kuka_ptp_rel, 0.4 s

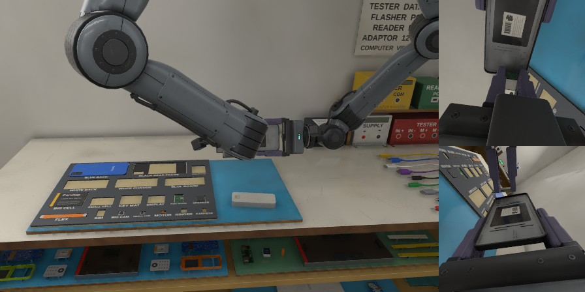R joints -6 25 -44 62 -33 51 99, 253 -49 125, 37 93 0, 34 -14 93, 77. L joints -6 29 -86 90 57 -10 -65, 249 52 134, 82 -33 -47, -43 18 -88, 22. Torso joints 692. Base. Camera -499 472 499, 81 -42 -40, -46 -89 1

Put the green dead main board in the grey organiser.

R: PTP_REL {A1 -1.96, A2 1.88, A3 3.23, A4 -1.04, A5 -5.89, A6 2.45, A7 9.10}
R: GRIP(63.0)
L: PTP_REL {A1 5.19, A2 5.57, A3 2.94, A4 8.78, A5 -13.26, A6 -20.57, A7 3.68}
L: GRIP(17.3)
